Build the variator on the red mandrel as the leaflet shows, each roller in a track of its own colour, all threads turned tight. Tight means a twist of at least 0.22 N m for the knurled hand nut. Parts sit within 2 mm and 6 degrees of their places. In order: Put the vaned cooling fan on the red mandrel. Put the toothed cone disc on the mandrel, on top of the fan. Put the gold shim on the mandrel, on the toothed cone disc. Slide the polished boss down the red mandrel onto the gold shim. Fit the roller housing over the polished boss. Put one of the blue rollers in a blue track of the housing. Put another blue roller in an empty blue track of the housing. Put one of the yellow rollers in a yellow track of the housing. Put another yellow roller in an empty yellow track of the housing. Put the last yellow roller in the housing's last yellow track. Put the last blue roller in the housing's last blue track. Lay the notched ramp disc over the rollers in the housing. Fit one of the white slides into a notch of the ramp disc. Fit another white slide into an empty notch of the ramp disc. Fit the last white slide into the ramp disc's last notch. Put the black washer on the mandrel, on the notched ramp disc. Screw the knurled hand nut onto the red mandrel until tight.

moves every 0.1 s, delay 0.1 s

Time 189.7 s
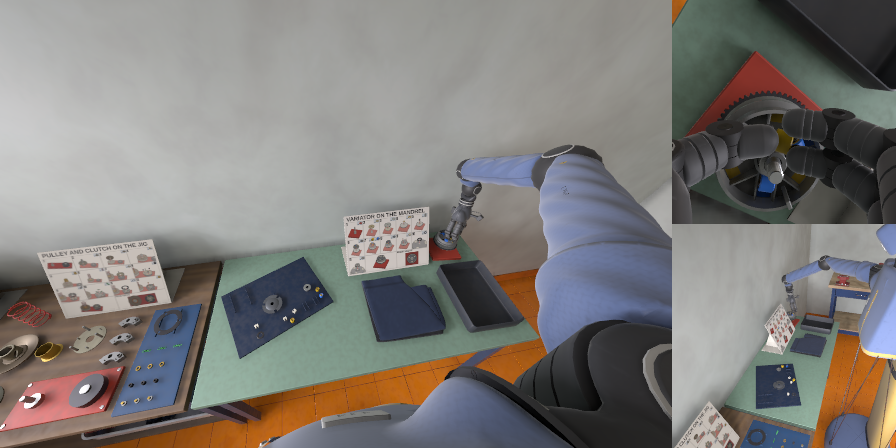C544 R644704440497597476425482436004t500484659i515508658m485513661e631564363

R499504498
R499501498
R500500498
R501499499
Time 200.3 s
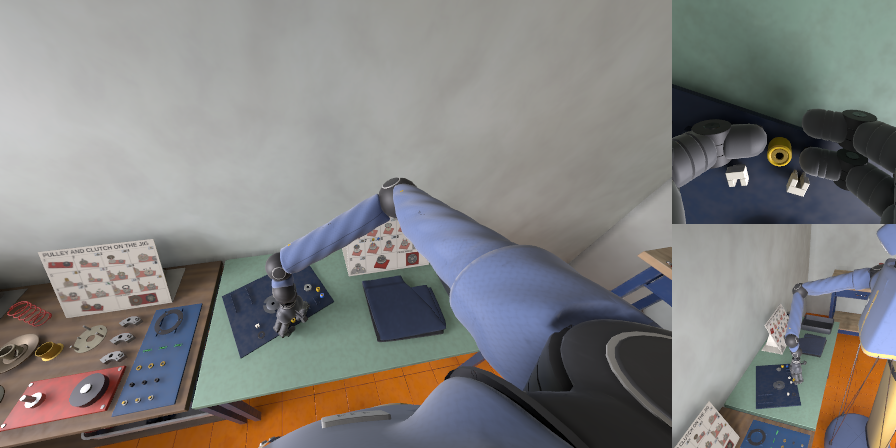C544 R455732345500600500435500424022t500477659i515521660m485522660e545596381

Ri500495500m500495500
Rt500503500i500495500m500495500
Rt500504500i500495500m500495500
Ri500495500m500495500
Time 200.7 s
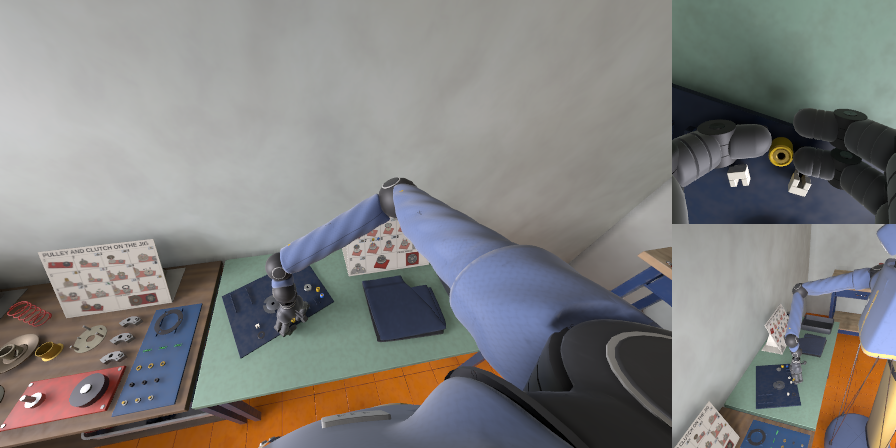C544 R455732346500600500435500424015t500479659i515515660m485518660e545596381

Rt500504500i500495500
Rt500499500i500495500m500500501
Rt500500499i500499499m500499500
Rt500502498i500499498m500498499
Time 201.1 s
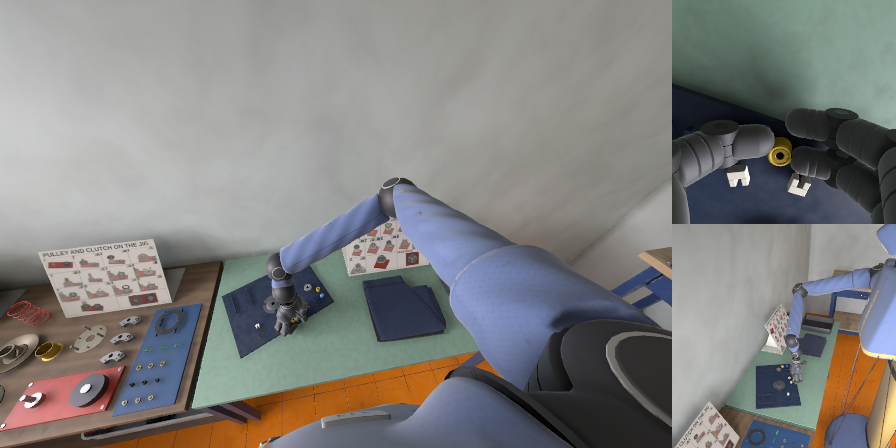C544 R455732346500600500435500424009t500481658i515509660m485515660e545596381

Rt500504498i500499498m500497499
Rt500505498
R500496500497500498500t500505499i500498500m500497500
R499488501491501496500i500498500m500496500
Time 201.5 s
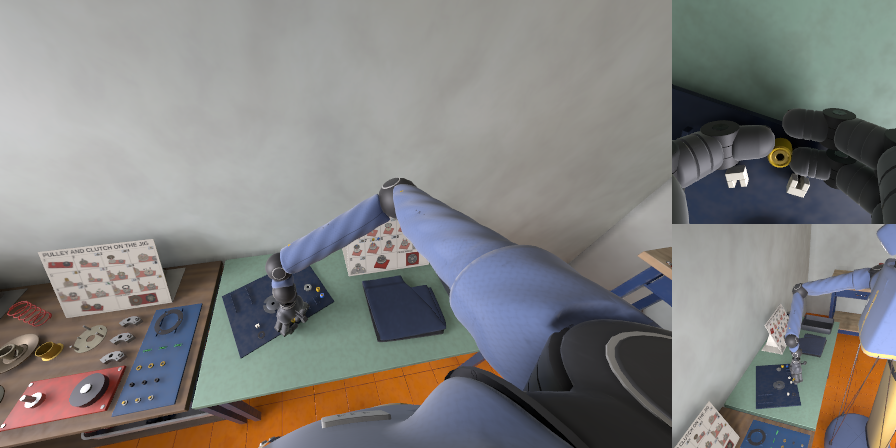C544 R456732345500600499435500424007t500482657i515508659m485515659e545597381

R496483501489507498500m500495499
R493483500492516505500
R492486497495526511500t500504498m500494498
R491488496494534516500m500495498e566519491
